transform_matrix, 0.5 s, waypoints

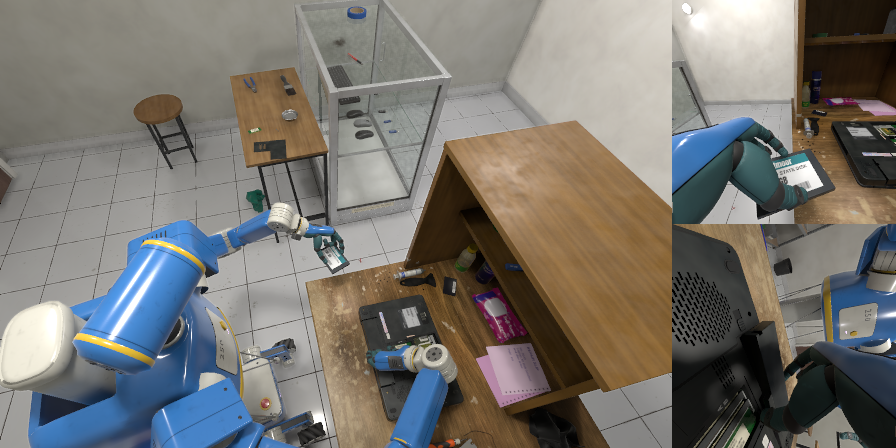R 531 -147 80, 11 58 -81, -98 18 -1, 31, tips 17 17 124, 17 79 126, 6 45 63. L 510 173 164, 13 -60 -79, -98 -21 0, 33, tips 16 -14 125, 17 -79 125, 6 -45 63. Base. Camera 291 -353 1109, 24 55 -80, 92 -39 1
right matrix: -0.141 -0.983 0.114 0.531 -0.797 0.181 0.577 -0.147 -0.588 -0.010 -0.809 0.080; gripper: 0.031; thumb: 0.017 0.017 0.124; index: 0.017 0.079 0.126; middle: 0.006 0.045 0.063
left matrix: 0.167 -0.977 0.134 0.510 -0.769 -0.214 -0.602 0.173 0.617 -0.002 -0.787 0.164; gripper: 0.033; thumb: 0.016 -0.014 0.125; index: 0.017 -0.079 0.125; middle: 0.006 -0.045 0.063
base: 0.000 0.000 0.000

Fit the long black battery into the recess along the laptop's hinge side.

right matrix: -0.142 -0.983 0.117 0.530 -0.796 0.183 0.576 -0.148 -0.588 -0.012 -0.809 0.087; gripper: 0.040; thumb: 0.016 0.009 0.124; index: 0.016 0.084 0.126; middle: 0.006 0.044 0.071
left matrix: 0.167 -0.977 0.134 0.510 -0.769 -0.214 -0.603 0.173 0.617 -0.002 -0.787 0.164; gripper: 0.018; thumb: 0.018 -0.047 0.116; index: 0.019 -0.045 0.115
